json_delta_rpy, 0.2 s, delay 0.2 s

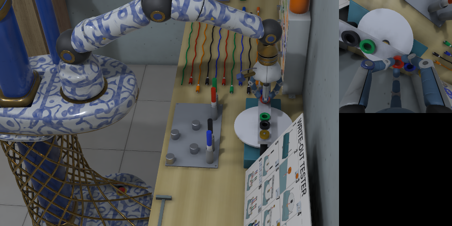R 655 -29 144, 0 0 -100, 6 100 0, 21, tips 0 -10 143, 20 12 147, -18 13 147. Base. Camera 544 -1331 1302, -11 72 -68, 99 8 -7

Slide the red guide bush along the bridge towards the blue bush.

{"arm": {"position": {"x": 0.0, "y": 1.4, "z": 0.8}, "grip": 0.04}}
